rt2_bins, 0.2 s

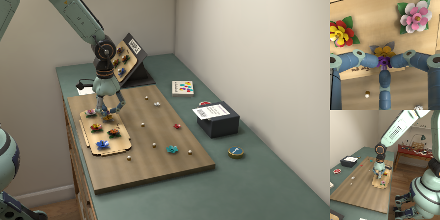R 392 11 59, 0 1 -100, 67 75 0, 19, tips 0 -20 132, 16 8 132, -13 8 132. Base. Camera 172 -1209 761, 30 82 -49, 94 -33 1

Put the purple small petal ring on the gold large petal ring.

0 128 128 124 128 128 128 247 128 128 128 128 128 128 128 128 128 128 128 128
